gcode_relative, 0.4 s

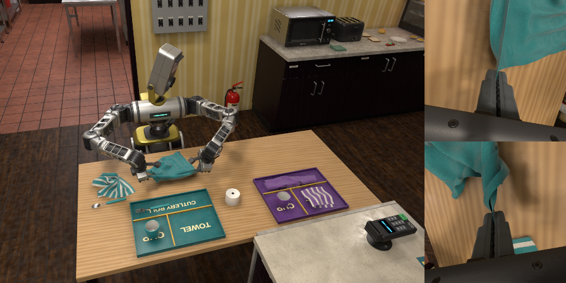R 452 -145 69, -41 16 -90, 91 7 -41, 2. L 461 134 66, -42 -16 -89, -91 8 41, 2. Base. Camera 1707 -229 1178, -77 26 -58, 29 95 4

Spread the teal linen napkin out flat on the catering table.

T1 G91 G1 X20.9 Y5.7 Z-23.5 A0.2 B0.3 C0.1 S2.9
T2 G91 G1 X27.4 Y3.2 Z-26.1 A0.3 B0.7 C0.5 S2.9
